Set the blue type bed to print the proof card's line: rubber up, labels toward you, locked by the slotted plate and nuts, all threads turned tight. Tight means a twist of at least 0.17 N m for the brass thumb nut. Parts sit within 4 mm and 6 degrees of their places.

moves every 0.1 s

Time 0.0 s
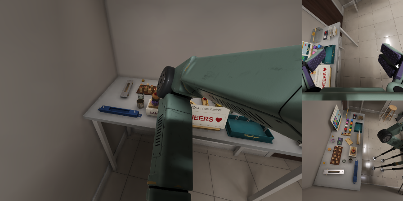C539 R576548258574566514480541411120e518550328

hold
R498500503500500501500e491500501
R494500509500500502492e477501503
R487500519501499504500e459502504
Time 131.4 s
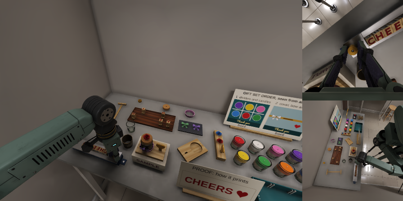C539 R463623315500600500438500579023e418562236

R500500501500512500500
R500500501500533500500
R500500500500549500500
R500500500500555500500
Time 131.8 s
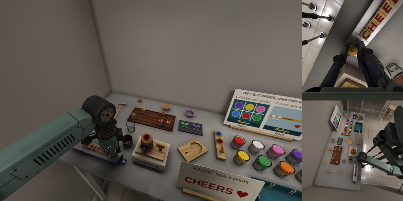C539 R463623315500600500483500599023e417565237

R500500500500555500500e496520503
R500500500500555500500
R500500499500554500500
R500500499500556500500
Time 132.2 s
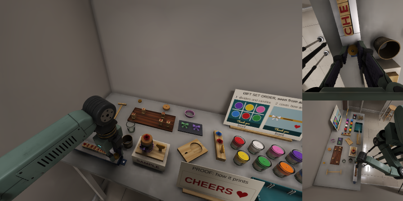C539 R463623315500600500558500582023e416573238

R500500499500555500500
R500500499500554500500e500498498
R500500498500554500500
R500500498500555500500
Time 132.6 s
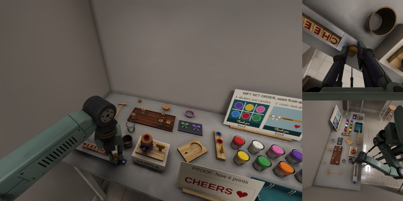C539 R463623315500600501598500518023e416574239

R499500498499555500500e500502500
R499500498499555500500e501491498
R499500498499555500500
R498500498499555500500
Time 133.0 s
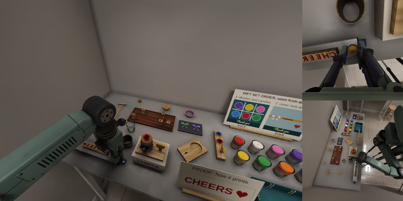C539 R463623315500600500588500452023e416574239

R499500499500556500500e501498500
R499500499500556500500e501492498
R499500499500556501500
R499500499500557501500
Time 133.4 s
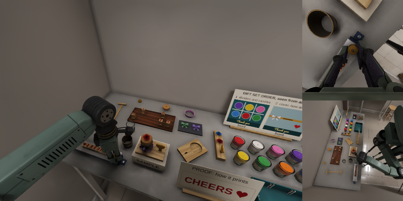C539 R463624315500600500519500402024e416575238

R499500499500545500500e500501499
R499500499499523500500
R498500499499508501500
hold
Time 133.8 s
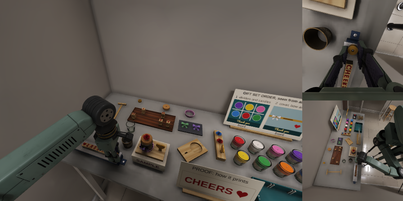C539 R464623315501600500489500401023e416575239

hold
R498500499500517501500
R498500499500530501500
R499500499500525500500
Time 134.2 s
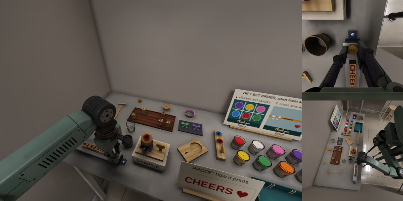C539 R463623315500600501464501407023e416576239

hold
hold
hold
R499500499499500501510
R499500499499500501508
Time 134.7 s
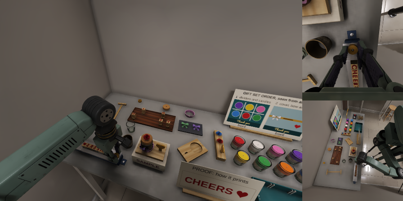C539 R463623315501600501460501408022e416577239

hold
hold
hold
hold
R500493500e501485497
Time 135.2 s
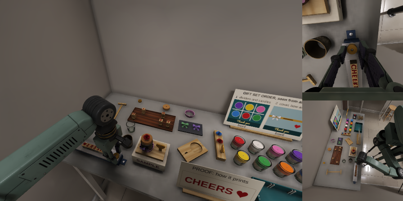C539 R463623315500600500460500408031e416577239

R500485500501500500500e503473494
R500475501505501503500e504473492
R500470504510503506503e502488492
R502470513513505508500e500496500
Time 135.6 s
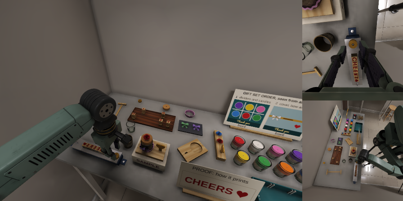C539 R463614315495600507458504409031e417568237

R503473526515507508500
R506481540512508507500
R508487552509509505500
R510494556505509503500
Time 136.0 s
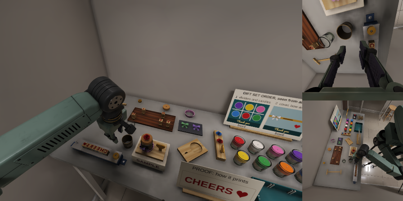C539 R465606327488597523449514415034e417565247

R511498558504509502500
R511500558503508501500
R510500558503508501500
R510500557503508501500
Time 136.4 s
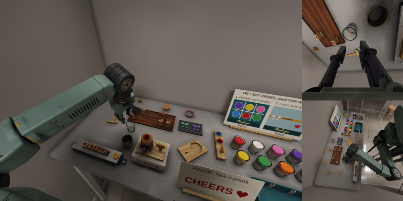C539 R469605351489595529439516423034e420563267

R510500557503508501500
R510501557503508501500
R510501557503508502500
R510501557503508502500
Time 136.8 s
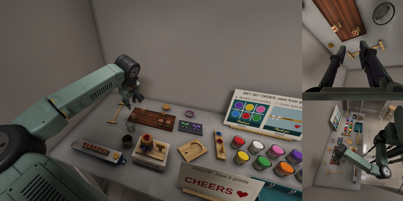C539 R474605378491594533429517432034e427563285

R510501558503508502500
R509503557501508502500
R510507557500508502500
R509517551495508502500
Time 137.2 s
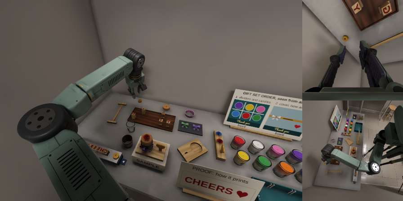C539 R478606402493593535421516441034e439564302

R508526544490509503500
R505532529486508503500
R502533514486506503500
R500528504490503502500
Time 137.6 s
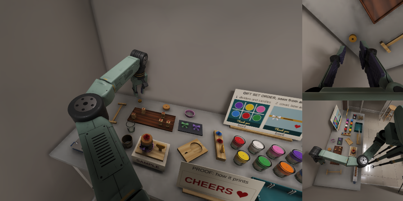C539 R480617414493598519415503448034e456568318

R500521501
R499511500499500501500
hold
hold
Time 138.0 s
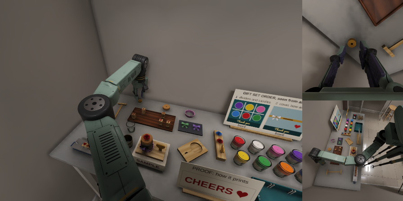C539 R480623415491599514414500449034e458570320

R501507499
R502514499
R502518500
R501516500
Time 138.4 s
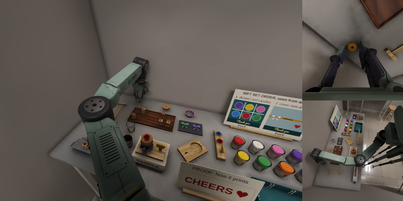C539 R481627415491599514414500449034e457573320

R500510500
hold
R500500500
R500500500500500500485
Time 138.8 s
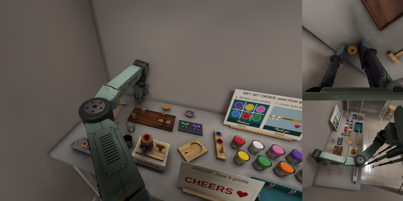C539 R481630415491599514414500449034e457574320

R500500500
hold
hold
hold
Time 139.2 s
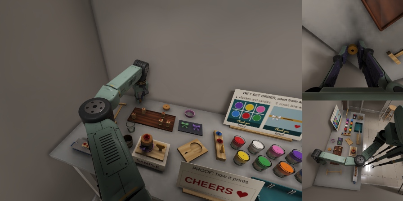C539 R481630415491599514414500449024e457574320

hold
R500500500500500500494
hold
hold
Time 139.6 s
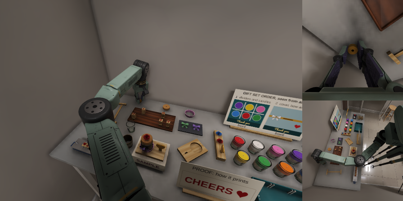C539 R481630415491599514414500449023e457574320

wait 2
R500493500
R499486499501499500500
R494477492505496499500
R487473484509493498500e467492475
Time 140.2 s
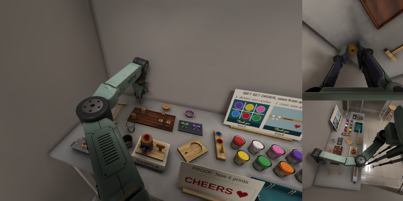C539 R480625413491598517415501447023e455571318

R480473477511489497500
R477477473510486497500
R476482471509484496500
R477486471507483495500
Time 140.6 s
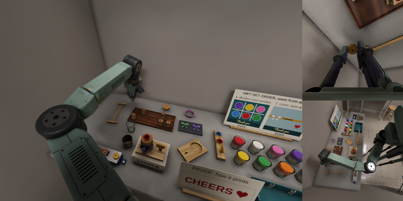C539 R471615403491595530427514433023e439568303

R477489471505483495500
R478490472504482495500
R479492474503482495500
R478494474502482495500
